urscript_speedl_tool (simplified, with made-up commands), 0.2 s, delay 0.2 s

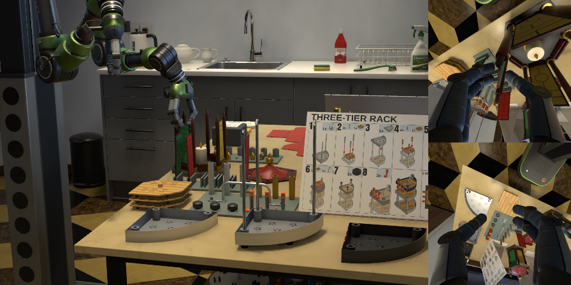R -276 223 1880, 0 100 0, -22 0 98, 45, tips 0 -31 145, 12 31 147, -12 31 147. L -113 459 2277, 5 95 -29, 74 16 65, 17, tips 0 18 146, 12 -17 147, -12 -17 147. Base. Camera 639, -1 22 97, 100 2 0

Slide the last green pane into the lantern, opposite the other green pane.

right: speedl(in_tool([0.000, 0.000, 0.000, 0.00, 0.00, 0.00]), a=5)
right: rq_move(164)
right: set_thumb([0.000, 0.000, 0.000])
right: set_index([0.000, 0.000, 0.000])
right: set_middle([0.000, 0.000, 0.000])
left: speedl(in_tool([-0.014, -0.010, -0.055, 0.04, 0.06, 0.16]), a=5)
left: rq_move(218)
left: set_thumb([0.000, 0.000, 0.000])
left: set_index([0.000, 0.000, 0.000])
left: set_middle([0.000, 0.000, 0.000])
set_base([0.000, 0.000, 0.00])
